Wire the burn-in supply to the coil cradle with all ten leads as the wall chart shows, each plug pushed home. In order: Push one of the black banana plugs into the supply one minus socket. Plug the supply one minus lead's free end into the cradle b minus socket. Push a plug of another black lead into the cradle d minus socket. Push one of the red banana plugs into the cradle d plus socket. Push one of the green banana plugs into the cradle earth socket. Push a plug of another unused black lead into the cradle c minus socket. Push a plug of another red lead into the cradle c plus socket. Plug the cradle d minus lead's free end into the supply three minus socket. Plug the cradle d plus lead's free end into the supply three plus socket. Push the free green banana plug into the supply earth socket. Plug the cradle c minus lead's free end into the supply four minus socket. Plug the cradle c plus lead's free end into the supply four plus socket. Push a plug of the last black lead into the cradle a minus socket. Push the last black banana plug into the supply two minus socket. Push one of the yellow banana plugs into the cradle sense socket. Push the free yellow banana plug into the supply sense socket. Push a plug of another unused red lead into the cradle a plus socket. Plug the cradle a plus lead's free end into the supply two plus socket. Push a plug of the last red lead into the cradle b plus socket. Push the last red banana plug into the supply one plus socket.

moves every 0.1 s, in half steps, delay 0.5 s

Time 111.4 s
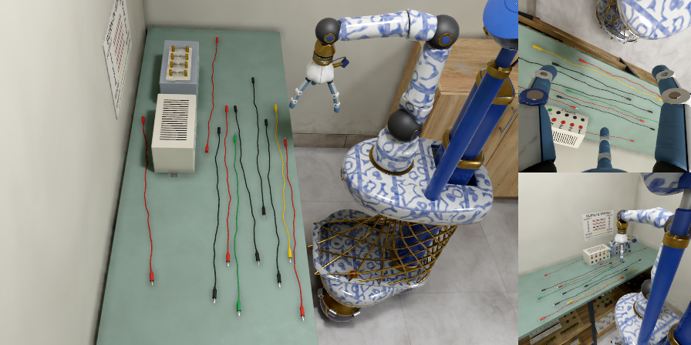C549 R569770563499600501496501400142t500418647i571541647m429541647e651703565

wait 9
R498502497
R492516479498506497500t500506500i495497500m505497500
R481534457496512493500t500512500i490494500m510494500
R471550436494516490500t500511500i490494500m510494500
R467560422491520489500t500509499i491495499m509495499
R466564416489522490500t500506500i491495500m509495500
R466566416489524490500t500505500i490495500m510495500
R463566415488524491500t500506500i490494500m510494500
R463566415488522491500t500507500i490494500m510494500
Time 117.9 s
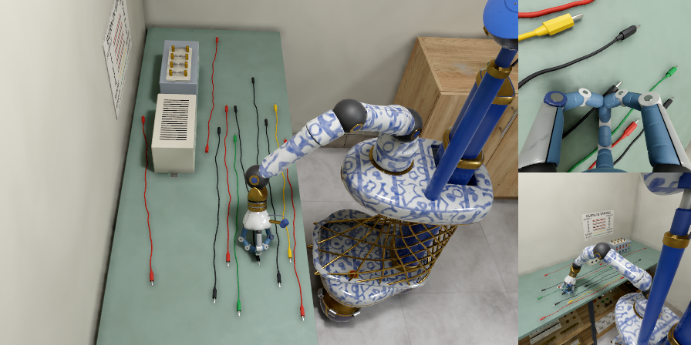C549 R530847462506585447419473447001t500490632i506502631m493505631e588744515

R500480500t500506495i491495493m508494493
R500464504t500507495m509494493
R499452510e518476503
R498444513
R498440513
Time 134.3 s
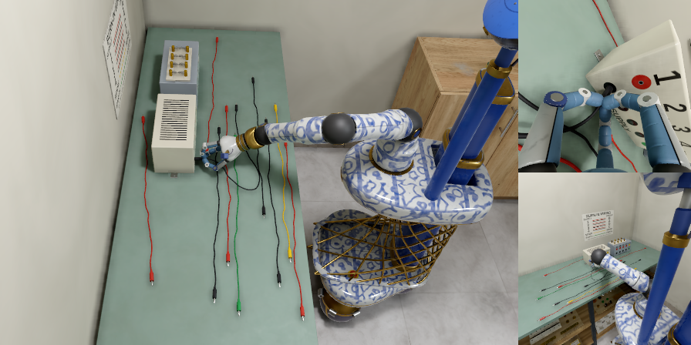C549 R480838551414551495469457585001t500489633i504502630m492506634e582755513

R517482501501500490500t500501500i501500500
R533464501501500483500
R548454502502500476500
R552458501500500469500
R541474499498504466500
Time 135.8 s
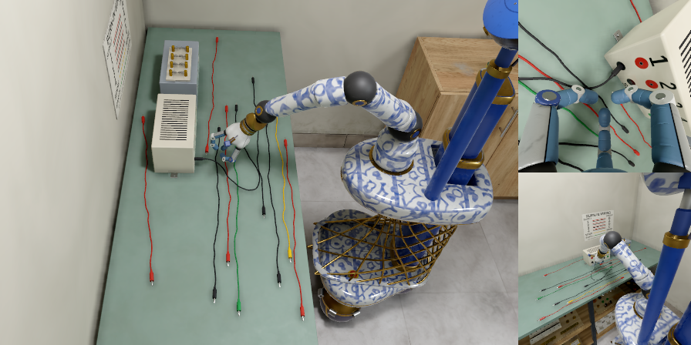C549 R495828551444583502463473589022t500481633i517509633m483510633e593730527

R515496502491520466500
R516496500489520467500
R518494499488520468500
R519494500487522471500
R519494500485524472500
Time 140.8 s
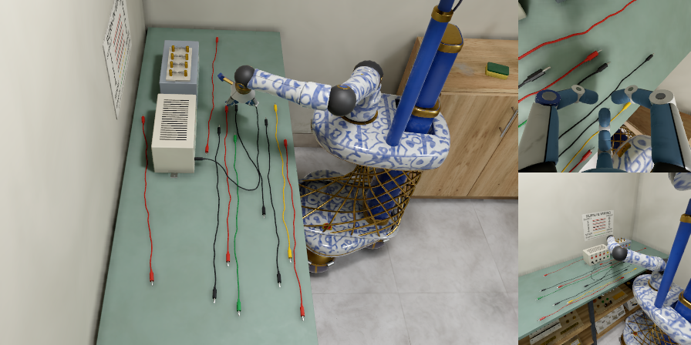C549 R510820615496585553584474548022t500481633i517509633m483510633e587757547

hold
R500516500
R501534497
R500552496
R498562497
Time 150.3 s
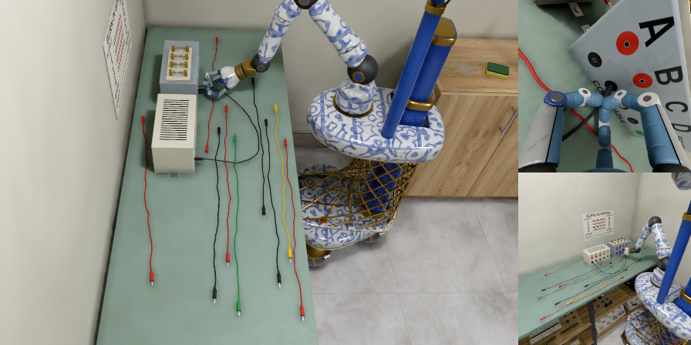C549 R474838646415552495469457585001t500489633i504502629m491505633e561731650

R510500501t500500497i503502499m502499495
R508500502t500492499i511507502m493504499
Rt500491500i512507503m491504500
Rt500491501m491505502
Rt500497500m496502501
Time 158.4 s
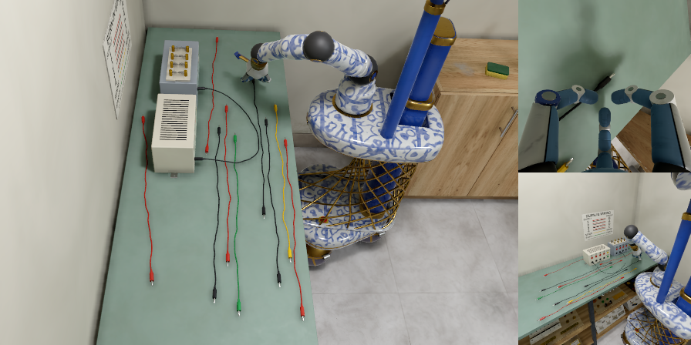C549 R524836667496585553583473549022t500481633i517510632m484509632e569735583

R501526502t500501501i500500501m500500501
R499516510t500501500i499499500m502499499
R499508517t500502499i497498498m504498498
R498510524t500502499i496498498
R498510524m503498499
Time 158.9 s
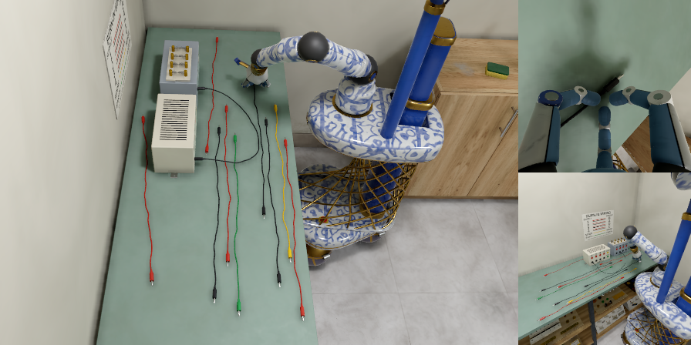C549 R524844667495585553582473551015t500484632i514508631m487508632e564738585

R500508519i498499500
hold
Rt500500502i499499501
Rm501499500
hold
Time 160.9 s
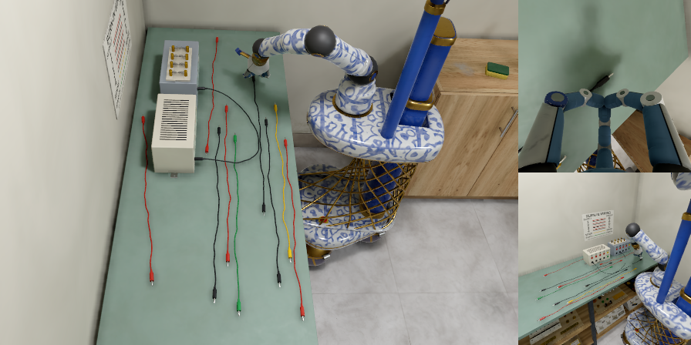C549 R524833669495585552582474551001t500491632i507504631m493504631e570732586

hold
R500500500
hold
R499504503t500504500i497499500m503499500
R500520512501498502500t500502500i498499499m502499499
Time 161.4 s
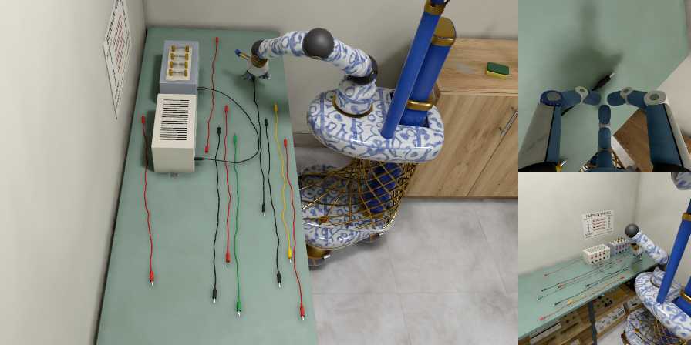C549 R524835669496585553583473549015t500484634i513507633m487507632e568735585

R498540520t500503498i495497497m505497497
R497544523t500499500i500499500m500499500
R499538517498498501500t500501499i498498499m502499499
R500530512t500500501i500500501m500500501
R501526509i499500500m501500500
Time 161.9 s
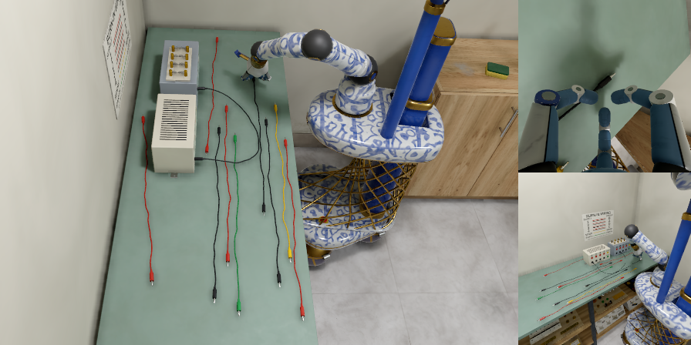C549 R524836670497585553583473549021t500482632i516509633m484509633e567735585

R500516504t500502499i496498498m503498498
Rt500500501i499500500m500500501
Rt500501500i497499499m502498499
Rt500502500i497499499m502498499
Rt500502499i497498499
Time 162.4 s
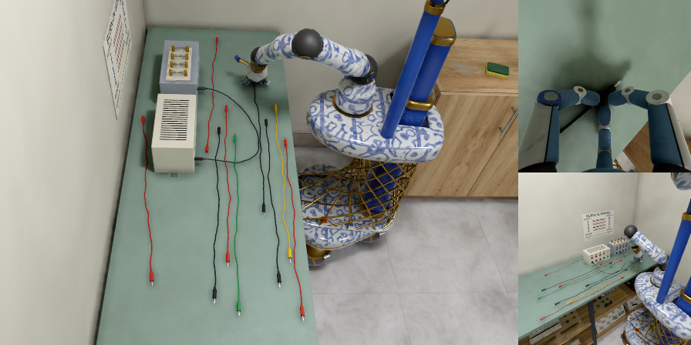C549 R523846674495585553583474550014t500484631i513507631m487507631e560739591

hold
hold
R501504502m501500500
R501502502
hold
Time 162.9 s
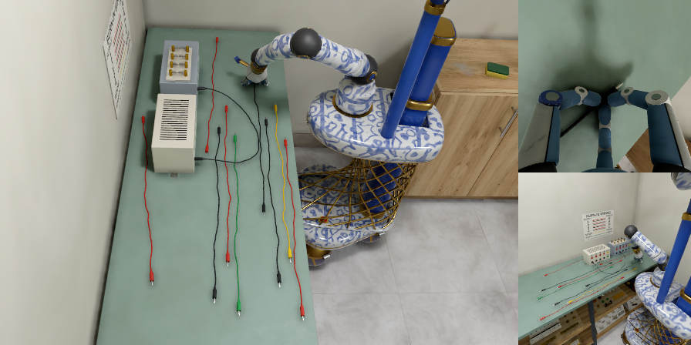C549 R523847675494585553583474550011t500486631i512507631m490506631e559739592

R501500502
R502490499
R502478499t500502499m501499499
R501462495t500503499i498499499m502499499
R501452490t500501500i500500501m500499500
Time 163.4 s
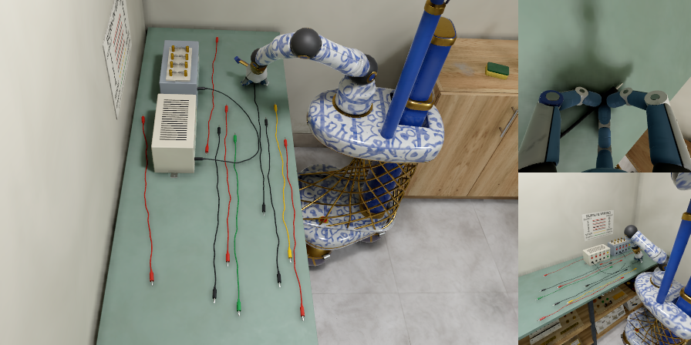C549 R523847675495585553583474550009t500486631i510506630m491505630e559739592

R502444487i499500501m501499500
R502444487t500501500i499500500m501498499
R499464491t500502499i498499499m502498498
Rm503498498
hold
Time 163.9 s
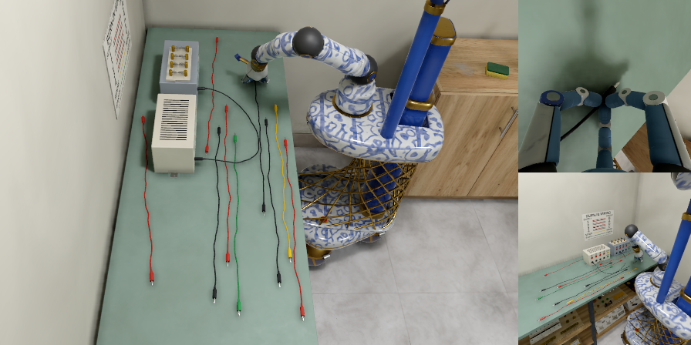C549 R524843675495585553583474550007t500487631i509505630m491506630e562737590

Rt500503499
Ri499499500
Rm503497499
R496496500502492499500t500503498i498499500m503496498
R487492501503476501500t500504498
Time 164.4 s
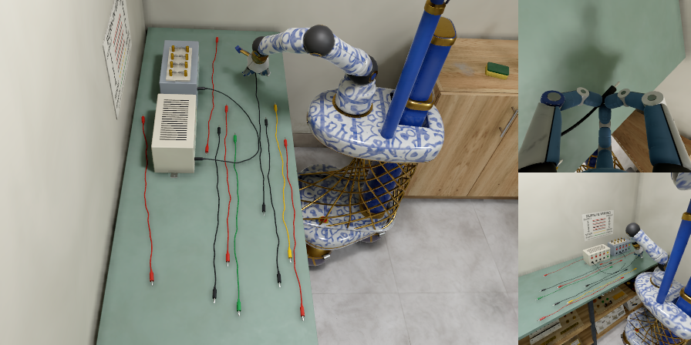C549 R524833672495585553583474550006t500487631i508505630m491506631e569733587

R479490501505464501500
R477490500505460501500
R476492498505460501500
R477492500504460502500i499500500m504495497
R477492500504460502500t500504497m505495496
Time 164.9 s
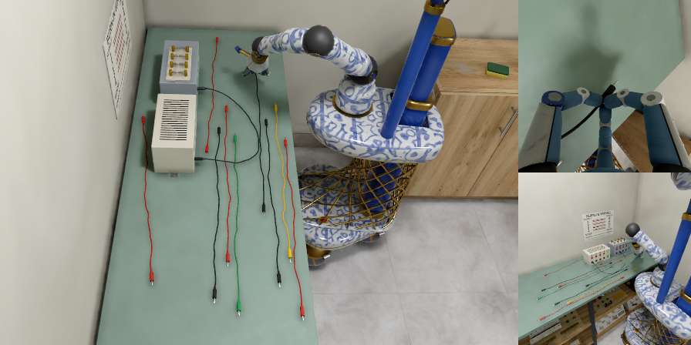C549 R523832672493584553580473553004t500488632i507504630m492506631e570731588

R476494503505460504500t500505496i498500499m505494495
R475496501503462505500m506494495
R475496501502462503500i497498498m505494495
R475496501502460503500
R476496503503460505500t500505497
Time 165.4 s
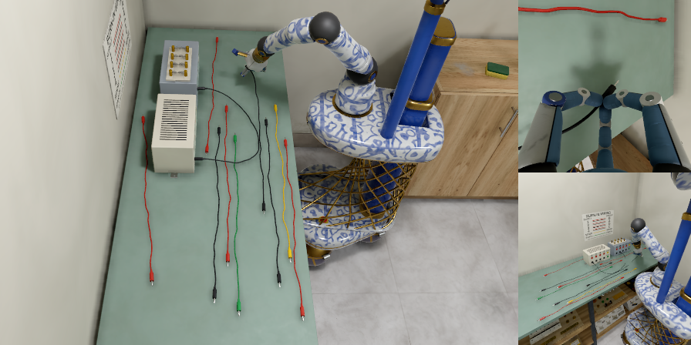C549 R516830672473582551556471577003t500488632i506503630m492506632e574722598

R476498503503460505500
R475498501500460504500m506496496
R473500502500460504500e511494580
R473500502501460506500e508500575
R474502499501460506500e506504576
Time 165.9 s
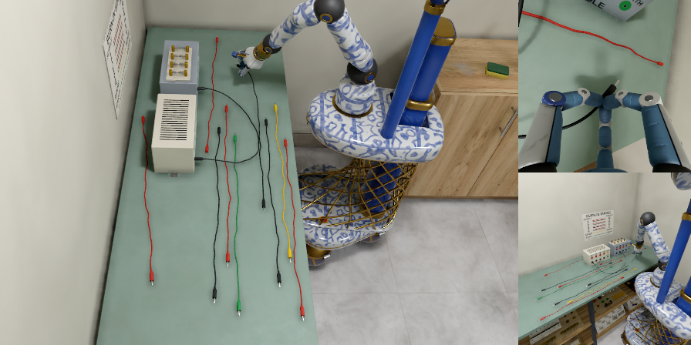C549 R509829672456579542530469590002t500488632i505502629m492506631e576716613

R474504504499460505500e506508576
R474506504499460505500e503514575
R474508504499460505500e503518575
R472508503499464505500e499520568
R469512502499470503500e490524557
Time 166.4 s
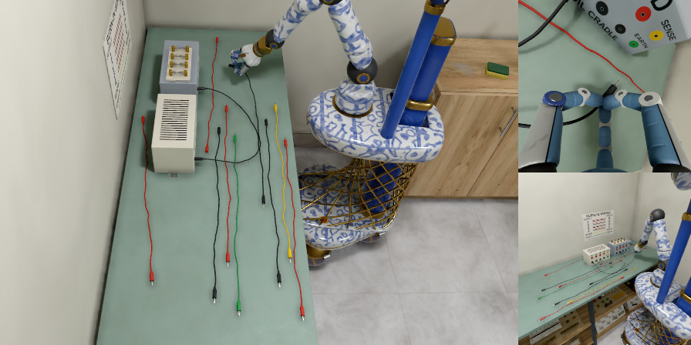C549 R502829672440576525497467594002t500489632i505502629m492506632e578714633

R461518500499478503500e478530541
R449528500
R445532498
R451532497t500504498m505496497
R467524499t500505497m506496496
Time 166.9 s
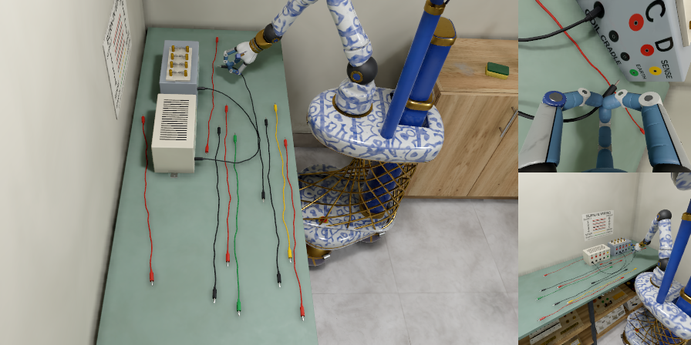C549 R494830671432573503466465587002t500489632i505502629m492506632e579717650

R486512499i497499498m507495495
Rt500505497i498499499m506496496
Rt500504498i499500500m505496497
hold
R494500501499504498500
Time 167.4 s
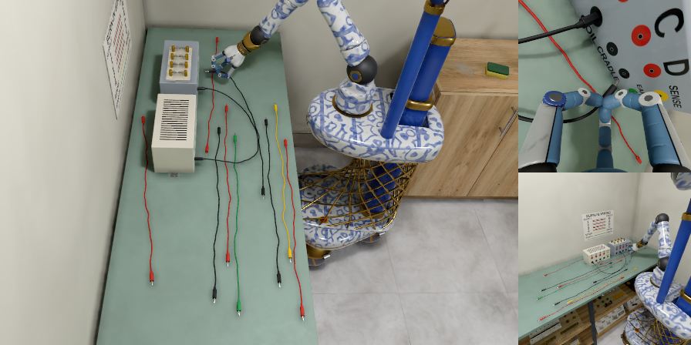C549 R482837671431572496458465584002t500489632i505502629m492506632e571726657

R484500500501510497500i498499499
R478500499501512497500
R479498496
R486498499
hold
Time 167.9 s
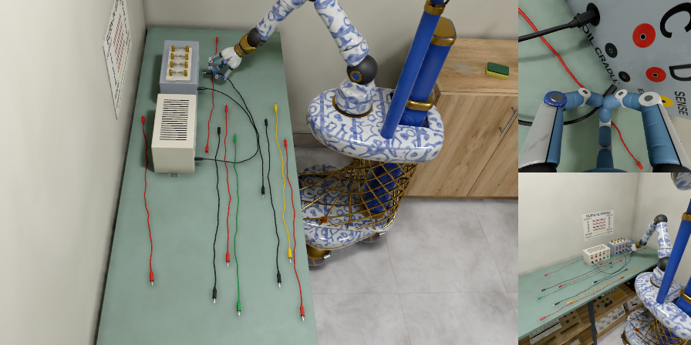C549 R480838671431572496459465584002t500489633i505503630m492506633e569727657

hold
Rt500505497i497499498m506496495
Rt500504497i498499499m505496496
R499502498500498507500t500507495i495497496m509494493
R497502499498494520500t500510493i491495493m513492489
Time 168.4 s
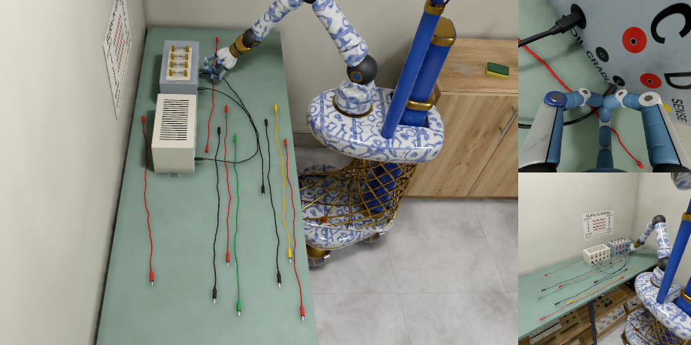C549 R475838671432573500463466586002t500489633i505503630m492506633e566729656

R497502502500494531500t500511493i490494492m514491489
R498502504500494535500
R495500503499494529500
R490500503500496519500t500512491i488494490m516490486
R486500499499498510500t500514490i487493488m518489484
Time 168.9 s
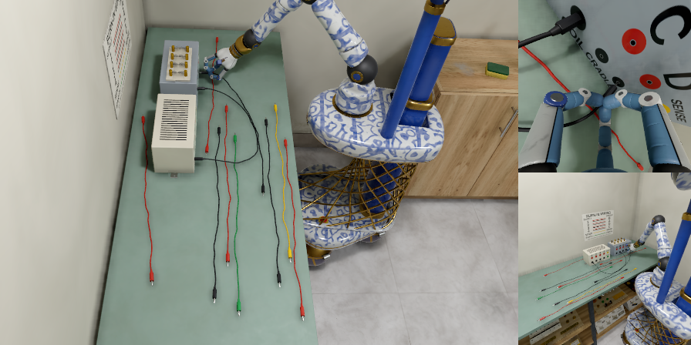C549 R475838670427569498464464586001t500490632i505503630m492506633e565729654

R485500498t500515489i485492487m519488482
R477498497
R473498498
R473498498
hold
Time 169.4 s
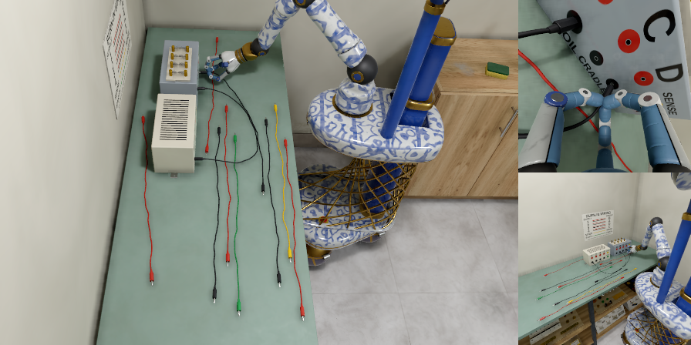C549 R474838671415553495469458585001t500490633i504502630m491505633e561734656

hold
R483500499
hold
R490500499t500514490i488494490m518490485
R503500501t500505494i497499496m508496492
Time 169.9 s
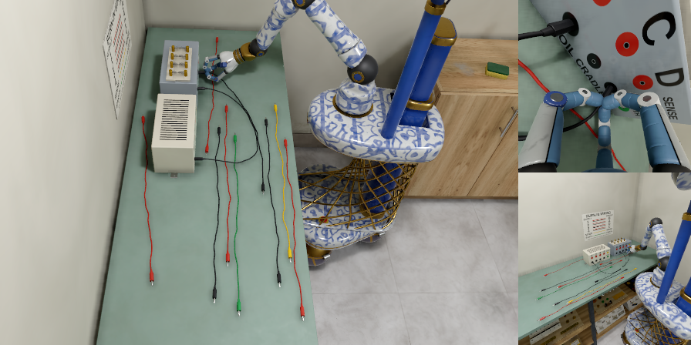C549 R472838671415552494468458585001t500489633i504502629m491505633e561735656

R508500502t500495499i508505502m497502498
R507500500t500491501i512508503m492505500
Rt500491502i512507504m491505501
Rt500495501i507504502m494503502
hold
R510490501500500496500t500497499i504502500m497502500e507486491
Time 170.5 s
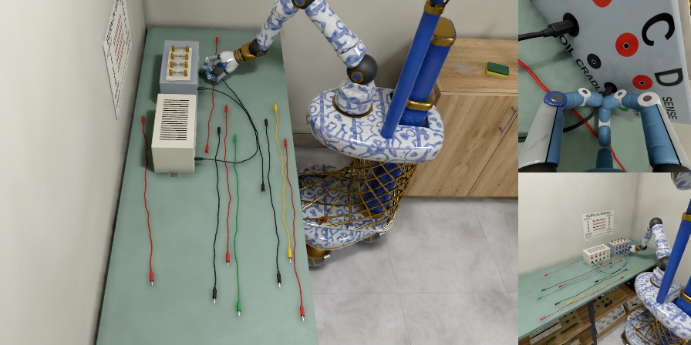C549 R472838671415552494469458585002t500489631i505503629m491506632e561734656

R524472502502500487500t500491500i508505500m492504500
R538458498501500478500t500487502i512507502m488507502
R548454494501500474500t500487506i515508508m485508508
R549460477500494481500t500484513i515509513m485509513
R544472453498486497500t500486511i512507511m488507511
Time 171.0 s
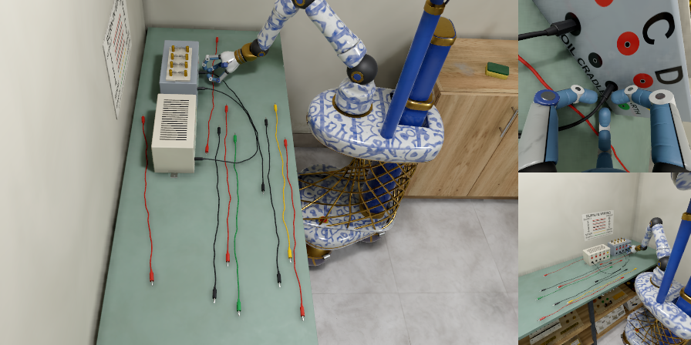C549 R473838671415552494469458585023t500480633i516509633m483510633e561734656

R536482427495476510500i507504506
R527490409491470517500t500496502
R516496399490468518500t500499500
R503498393489466516500
R497500390488466512500
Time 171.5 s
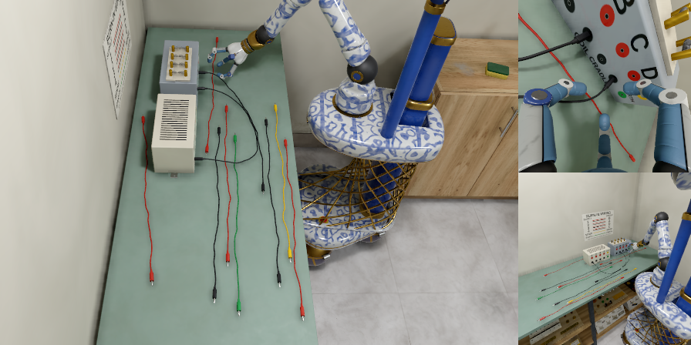C549 R484828667424564493460462584066t500460643i536521643m464520643e572722652

R495502391490466506500
R494502389492466502500e476514484
R492500390493466500500
R492500390497466495500
R493500392499466491500
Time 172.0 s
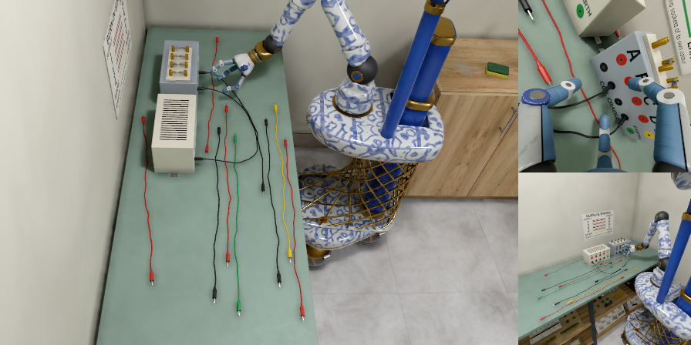C549 R489826641421552467444462574077t500454647i540523647m460523647e574720651

R495502391502466487500
R498506392507466484500
R499510393510468482500
R498512396512468481500
R500514407513472483500
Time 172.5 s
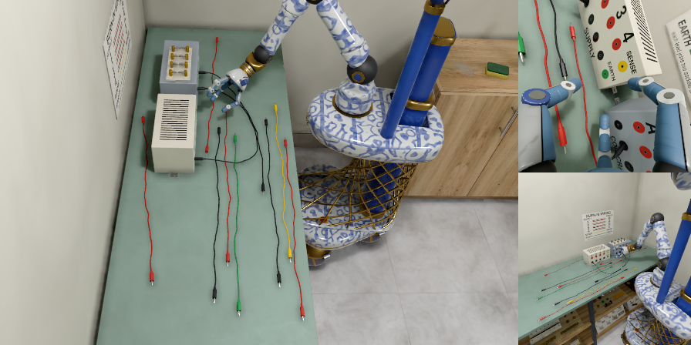C549 R488826612435551443424466555077t500454647i540523647m460523647e568723647

R500512423512478486500
R501508448508486490500
hold
hold
hold
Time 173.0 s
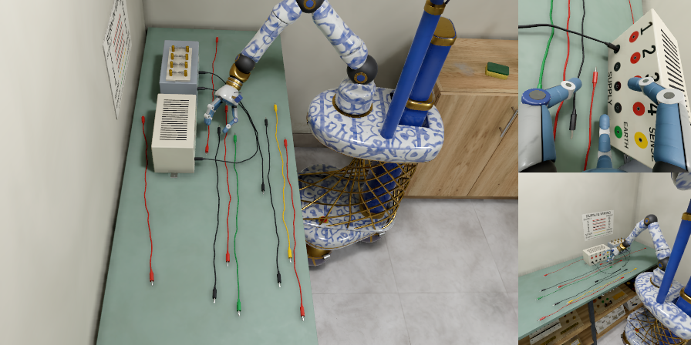C549 R488830581466565432406477525077t500454647i540523647m460523647e561727634

R502500499
R499502498
R499518498
R497536499500498500500
R497538499
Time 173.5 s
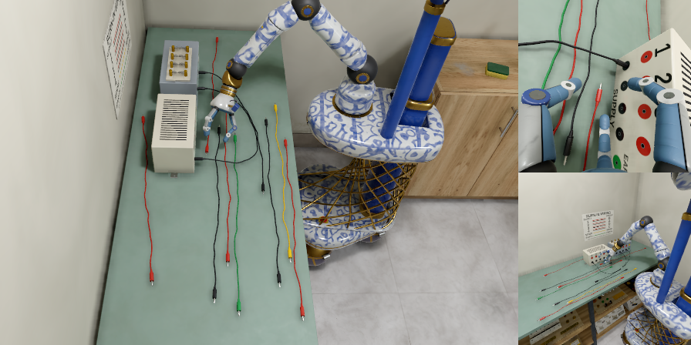C549 R488831574473569433404480518077t500454647i540523647m460523647e559728629

R497528499
R500522500
R500520500
R500512500
Rm498500500
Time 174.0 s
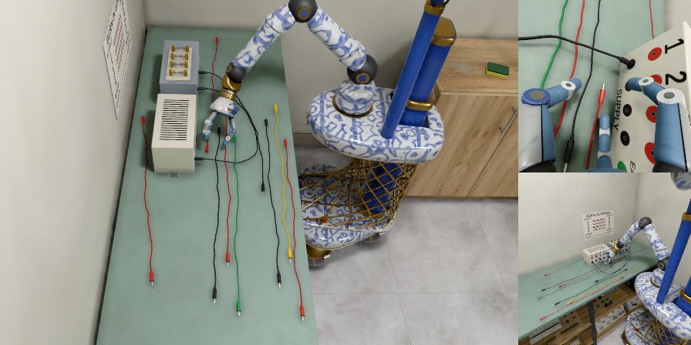C549 R488837574474569432404480517077t500454647i540523647m460523647e556732629

R500502500498500501500m496500500
Rm495500500
Rm494501501
hold
R502504496500504500500m493501501
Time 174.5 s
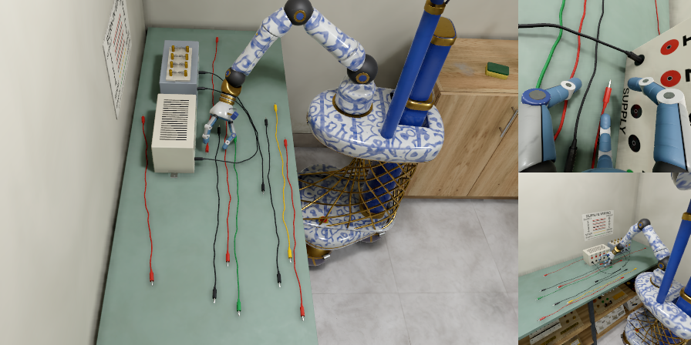C549 R488841574473569432404480518075t500454647i540523647m463523646e554734630

R508508490500512500500
R517510482499522498500m492500501
R530508473499530498500
R542508465498536497500m492497501
R546510463498538497500
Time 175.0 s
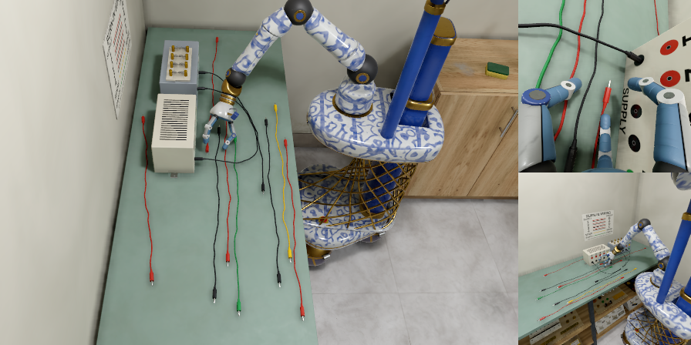C549 R488841574472568432404479518075t500454647i540523647m463523646e554734630

R542510465500536496500m491495501
R539510467501536497500m490492501
R522508475499528498500m489490502
R494506487499516498500m488489502
R478500495m487488502
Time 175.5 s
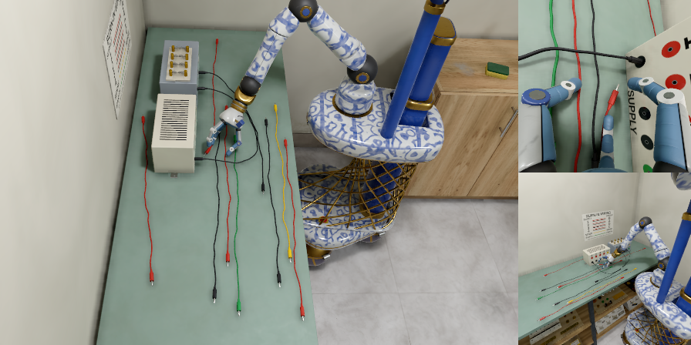C549 R493841568456568441411479541077t500454647i540523647m464530646e557730629

R483484494m487489501
R492470495m486490501
R499456498m490493500
R500458500m498499500
R500476500m506504500
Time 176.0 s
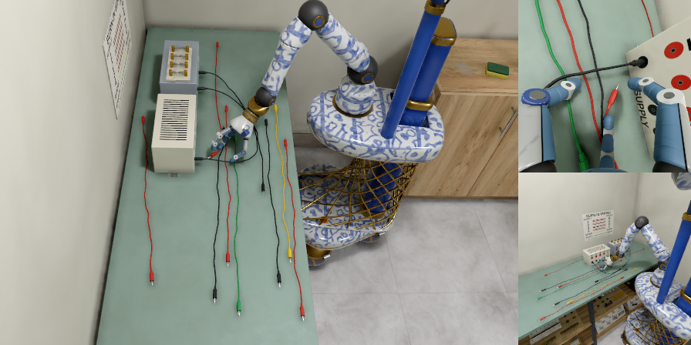C549 R497841563444568453423478560076t500454647i540523647m464527646e564726611

Rm508505499
Rm508505499
hold
Rm502502500
hold
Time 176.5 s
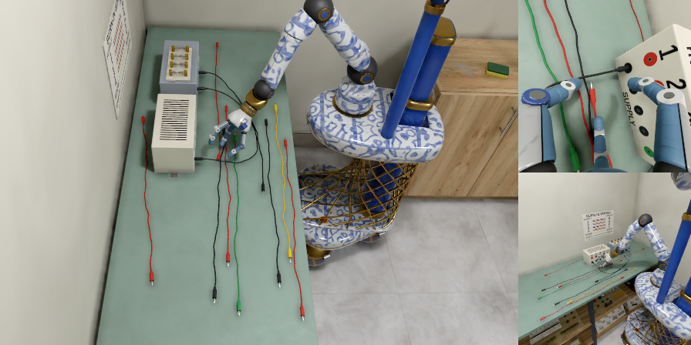C549 R495832563445568452423479560081t500454647i540523647m451517647e568721615

R502500499501498497500t500503499i497499499m503499500
R500502500509492488500t500508493i493496493m507496493
R498504501517484478500t500511490i490494489m510494489
R496502505522480475500t500512488i489494488m511494488
R492496507522480475500t500510492i490495492m510494492
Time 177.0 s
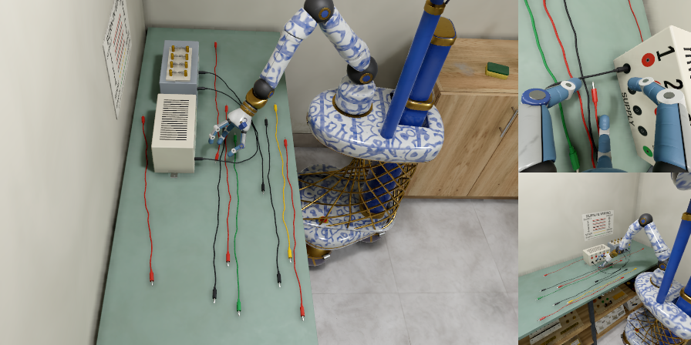C549 R495832563445568452423479560077t500454647i540523647m460523646e568721615

R491494505522480475500t500507496i491495496m509495496
R493496504523478477500i492495499m508495499
R497498502523476477500t500503500i495497500
R498500504523474479500t500504500i496497500m505497500
R498502504523472484500t500506500i497498500
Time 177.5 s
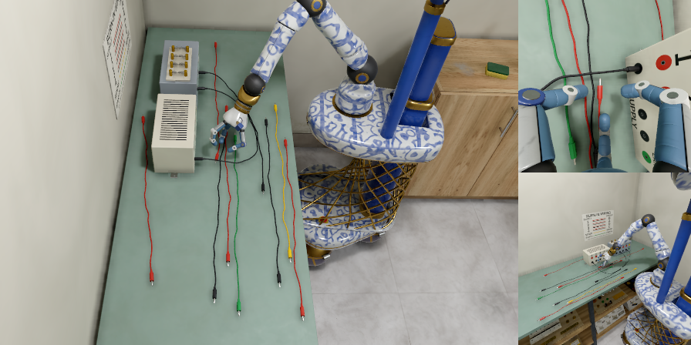C549 R495833563461581457414484549049t500468635i528516635m472516635e563724628

R498504504522470487500t500506500
R496504505518466491500
R495504508512464497500t500500499i497498499m503499499
R496504509503464505500t500502498i494497497m506497497
R496504509495466510500t500501500i500501500m499500500
